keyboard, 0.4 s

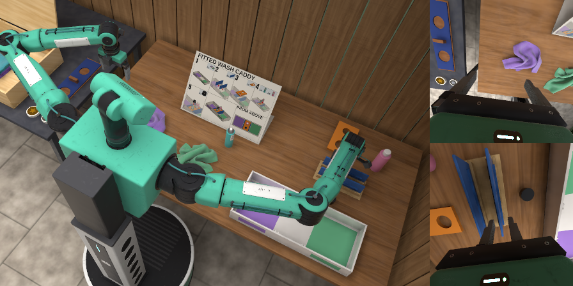R 604 1454 835, 0 100 -1, -45 -1 -89, 30. L -340 1287 1186, -1 100 -1, 88 0 -48, 110. Base. Camera 1562, 5 84 55, 100 -6 0

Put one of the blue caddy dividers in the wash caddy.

R> d1 f2 w1
